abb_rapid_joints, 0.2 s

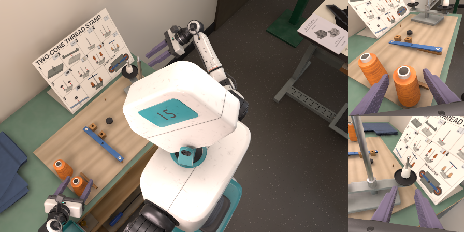R joints 18 38 26 79 -102 94 -65, 522 -426 146, 54 62 -57, 75 -66 0, 42. L joints -2 49 -8 111 -90 58 -54, 438 189 83, 35 -74 -57, -90 -43 0, 82. Torso joints 394. Base. Camera -78 318 1334, 25 -41 -88, -84 -54 1
T_ROB_R: MoveAbsJ [17.9,37.6,26.4,79.4,-101.8,94.1,-65.1], vmax, fine, tool0;
T_ROB_R: g_MoveTo 41.7;
T_ROB_L: MoveAbsJ [-2.3,49.1,-7.8,111.3,-90.0,58.0,-54.0], vmax, fine, tool0;
T_ROB_L: g_MoveTo 81.8;
Set_torso [394.5];
Set_base [0.0,0.0,0.0];

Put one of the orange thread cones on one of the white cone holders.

T_ROB_L: g_MoveTo 41.8;
Set_base [0.2,0.1,0.0];
